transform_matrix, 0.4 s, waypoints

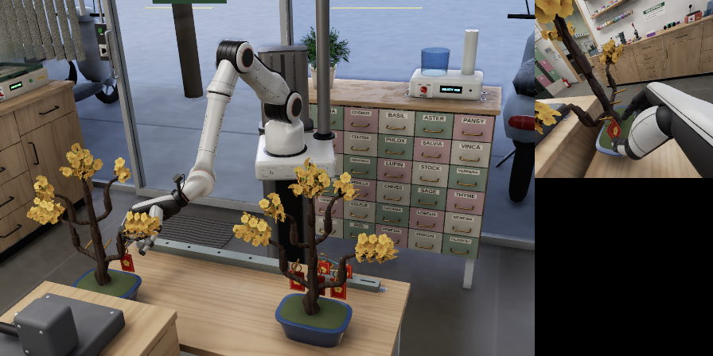R 645 -450 161, 77 -25 -59, -31 -95 0, 27, tips 22 32 177, 22 100 178, 9 61 103, -14 57 89, -31 56 81. Base. Camera 2030 72 1033, -90 -7 -43, -5 100 -6
matrix: 0.563 -0.306 0.768 0.645 -0.179 -0.952 -0.248 -0.450 0.807 0.001 -0.590 0.161; gripper: 0.027; thumb: 0.022 0.032 0.177; index: 0.022 0.100 0.178; middle: 0.009 0.061 0.103; ring: -0.014 0.057 0.089; little: -0.031 0.056 0.081
base: 0.000 0.000 0.000

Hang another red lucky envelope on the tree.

matrix: 0.526 -0.396 0.753 0.619 -0.205 -0.918 -0.340 -0.295 0.825 0.024 -0.564 0.167; middle: 0.009 0.062 0.105; ring: -0.014 0.058 0.093; little: -0.031 0.056 0.084
